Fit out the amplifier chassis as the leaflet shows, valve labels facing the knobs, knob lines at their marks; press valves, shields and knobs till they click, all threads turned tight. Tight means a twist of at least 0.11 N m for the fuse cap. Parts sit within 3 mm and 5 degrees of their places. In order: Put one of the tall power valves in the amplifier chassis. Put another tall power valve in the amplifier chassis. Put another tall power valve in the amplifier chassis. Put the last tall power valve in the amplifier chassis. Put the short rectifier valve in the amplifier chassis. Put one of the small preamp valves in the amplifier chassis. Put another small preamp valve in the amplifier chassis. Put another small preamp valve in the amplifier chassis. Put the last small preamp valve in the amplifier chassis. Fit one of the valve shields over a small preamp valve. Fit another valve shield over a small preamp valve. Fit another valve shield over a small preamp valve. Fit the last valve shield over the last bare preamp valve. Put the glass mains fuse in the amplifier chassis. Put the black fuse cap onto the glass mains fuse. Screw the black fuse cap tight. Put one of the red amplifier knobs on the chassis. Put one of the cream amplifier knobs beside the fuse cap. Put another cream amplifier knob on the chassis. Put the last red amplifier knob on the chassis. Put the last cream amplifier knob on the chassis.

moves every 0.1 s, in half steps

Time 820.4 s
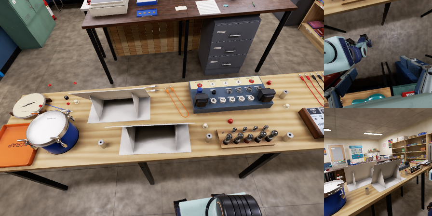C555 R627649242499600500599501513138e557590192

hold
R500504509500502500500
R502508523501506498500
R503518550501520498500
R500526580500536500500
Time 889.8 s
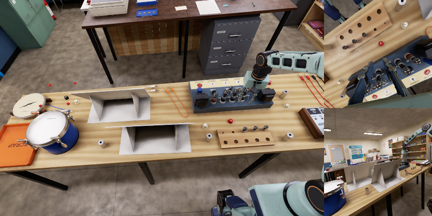C555 R604694389500600501403500523035e619578314

R507556415
R510556414
R509552416500502500500
R508548422
R506536441
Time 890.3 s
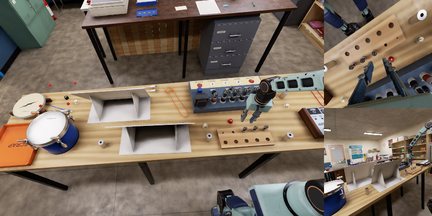C555 R606708365500600501403500524035e620574307

R504522464
R503510484
hold
R499500502
hold
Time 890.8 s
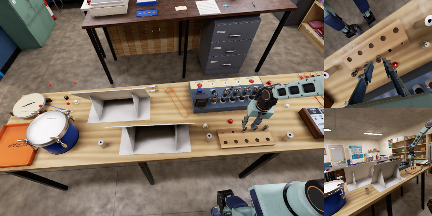C555 R607711361500600501403500524035e620573306

hold
hold
R500510500
R500520500
R497534501
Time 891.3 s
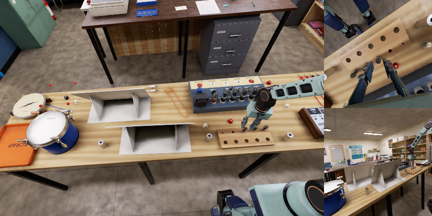C555 R607714361500600500403500524035e619574308

R497544501
R497540501
R497526501
R500512500
hold
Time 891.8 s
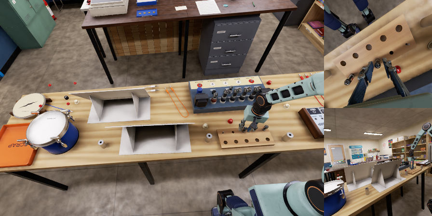C555 R606722361500600500403500524035e618578314

hold
R500498500500498500475
hold
hold
hold
hold
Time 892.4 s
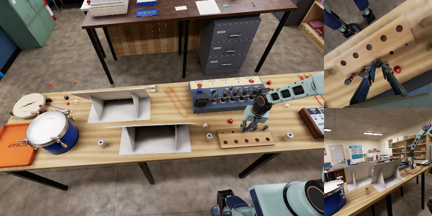C555 R606721361500600500403500523019e618578314

hold
hold
hold
R500486500
R501466503
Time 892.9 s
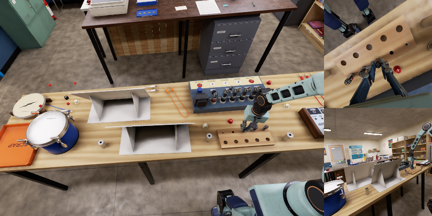C555 R606721361500600500403500523019e618577313

R500440513
R501422529e505480462
R504420551e503490479
R507430570e504502502
R507438583
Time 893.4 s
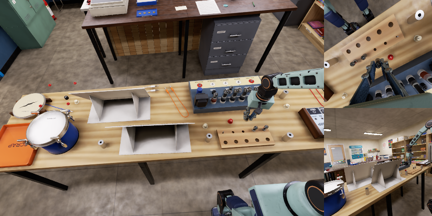C555 R607702372500600500403500523019e620574307

R507442588
R507442588
R507442588
R508442590
R507444588
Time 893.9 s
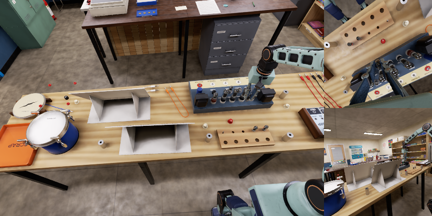C555 R609686395500600500403500523019e621579316

R507450592
R507464596500498500500
R509494597
R511528592
R514560578
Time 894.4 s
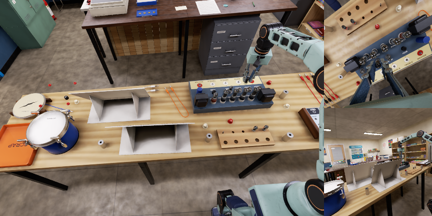C555 R611680421500600498403500522019e621596335

R516582559
R518592542
R517592528503498499500
R512572517
R506546510503500499500
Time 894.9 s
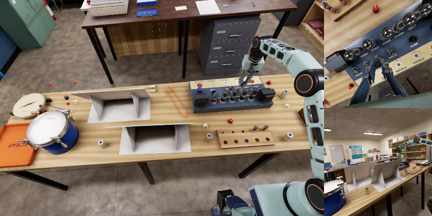C555 R615702431500600499402500522019e623612346

R503520504
hold
hold
hold
hold
R500504500
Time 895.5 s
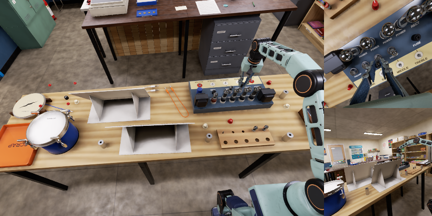C555 R616704432500600500402500522019e623613347

R498508499
R498512499e492504503
R498512499
R499512502
R502510501
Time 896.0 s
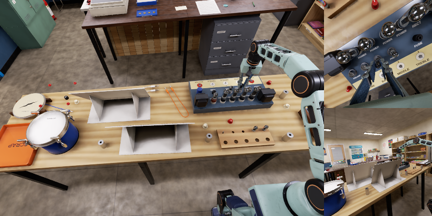C555 R615707432500600500402500522019e622614347

R500510500
R500510500
R500512500
R500512500
R500512500
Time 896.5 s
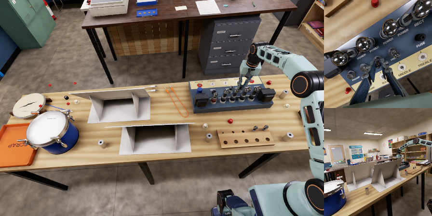C555 R616710432500600500402500522019e622615348

R498512499
R500514500
R500518500
R500524500
R500528500
